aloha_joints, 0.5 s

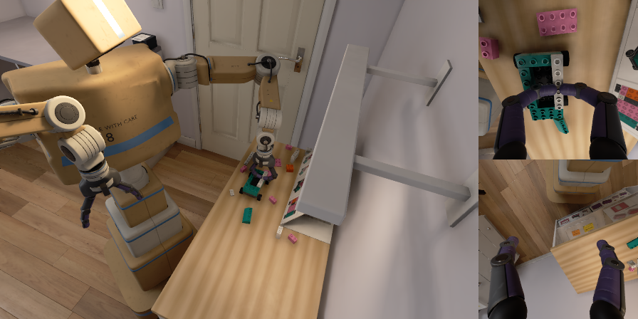R joints 126 15 -100 124 -70 28 111, 282 -123 1043, 0 0 -100, 0 100 0, 126, tips 0 -74 146, 0 74 147. L joints 97 65 -122 109 -62 -10 -22, 330 427 833, 6 3 -100, 90 43 7, 2, tips 0 10 128, 0 -9 128. Torso joints 514. Base. Camera 811 -146 1660, -53 48 -70, 63 77 5
[1.692, 1.127, -2.126, 1.901, -1.088, -0.169, -0.386, 0.02, 0.000, 0.010, 0.128, 0.000, -0.009, 0.128, 2.201, 0.259, -1.746, 2.160, -1.219, 0.482, 1.934, 1.00, 0.000, -0.074, 0.146, 0.000, 0.074, 0.147, 0.514, 0.000, 0.000, 0.000]

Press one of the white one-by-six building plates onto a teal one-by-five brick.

[1.700, 1.134, -2.121, 1.913, -1.104, -0.167, -0.380, 0.00, 0.000, 0.005, 0.127, 0.000, -0.001, 0.127, 2.202, 0.259, -1.745, 2.160, -1.220, 0.484, 1.935, 1.00, 0.000, -0.074, 0.146, 0.000, 0.074, 0.147, 0.514, 0.000, 0.000, 0.000]
